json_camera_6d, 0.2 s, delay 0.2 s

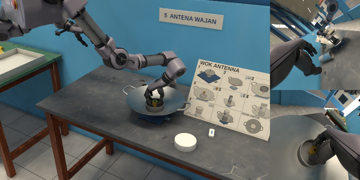R 102 61 1490, 2 87 49, -97 -11 23, 35, tips 15 22 125, 23 72 125, 5 72 125, -13 72 121, -33 73 109. L -266 -276 1688, 56 75 36, -72 23 65, 49, tips 15 -15 124, 23 -79 125, 5 -79 125, -14 -79 122, -35 -80 109. Base. Camera 1642, -2 -87 -49
{"right": {"position": [0.102, 0.061, 1.490], "rotation": [-0.257, 0.481, -0.838, -0.966, -0.108, 0.234], "gripper": 0.035, "thumb": [0.015, 0.022, 0.125], "index": [0.023, 0.072, 0.125], "middle": [0.005, 0.072, 0.125], "ring": [-0.013, 0.072, 0.121], "little": [-0.033, 0.073, 0.109]}, "left": {"position": [-0.266, -0.276, 1.688], "rotation": [-0.402, 0.624, -0.670, -0.724, 0.231, 0.650], "gripper": 0.049, "thumb": [0.015, -0.015, 0.124], "index": [0.023, -0.079, 0.125], "middle": [0.005, -0.079, 0.125], "ring": [-0.014, -0.079, 0.122], "little": [-0.035, -0.080, 0.109]}, "base": [0.000, 0.000, 0.000]}

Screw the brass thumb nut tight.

{"right": {"position": [0.101, 0.061, 1.489], "rotation": [-0.248, 0.477, -0.844, -0.969, -0.106, 0.225], "gripper": 0.032, "thumb": [0.015, 0.025, 0.125], "index": [0.023, 0.069, 0.125], "middle": [0.005, 0.069, 0.125], "ring": [-0.013, 0.070, 0.121], "little": [-0.032, 0.070, 0.109]}, "left": {"position": [-0.267, -0.275, 1.687], "rotation": [-0.403, 0.623, -0.670, -0.724, 0.231, 0.650], "gripper": 0.050, "thumb": [0.015, -0.014, 0.124], "index": [0.023, -0.079, 0.125], "middle": [0.005, -0.079, 0.125], "ring": [-0.014, -0.080, 0.122], "little": [-0.035, -0.080, 0.109]}, "base": [0.000, 0.000, 0.000]}
